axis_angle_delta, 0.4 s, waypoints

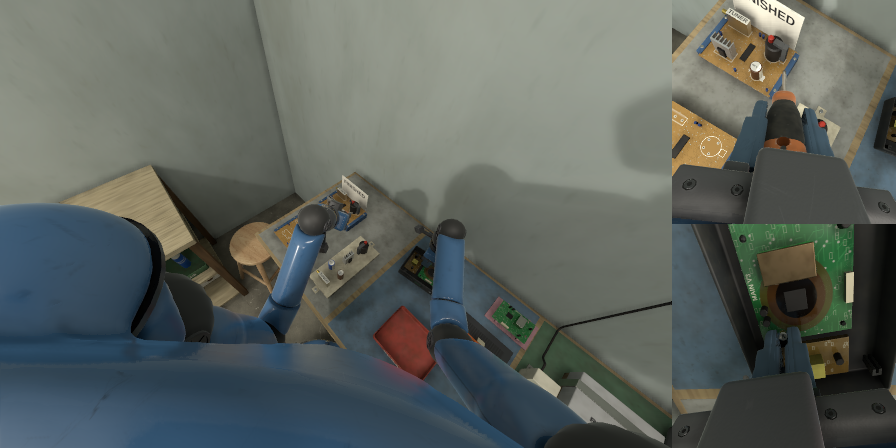R 552 -201 826, 0 0 -100, -92 39 0, 9. L 525 137 1027, 67 -12 -73, -17 -99 0, 33. Base. Camera 98 22 1622, 54 17 -83, 30 -95 0

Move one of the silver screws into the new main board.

right position: 0.0 0.0 0.0; rotation: 0.21 -0.97 0.07 0.1; gripper: 0.5
left position: 0.0 0.0 0.0; rotation: -0.17 -0.99 -0.03 0.1; gripper: 2.3
